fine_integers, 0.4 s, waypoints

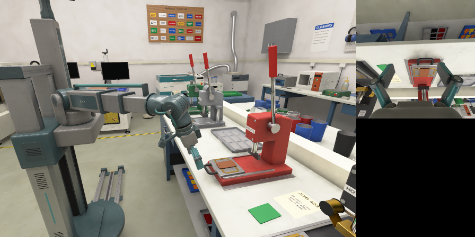R 584 -483 115, 32 0 -95, 0 100 0, 96. Camera 393 -1021 478, 21 92 -33, 97 -23 -1
58428,-48293,11457,18,28191,-46,9599

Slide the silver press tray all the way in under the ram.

64251,-45276,9856,26,27917,6,9600
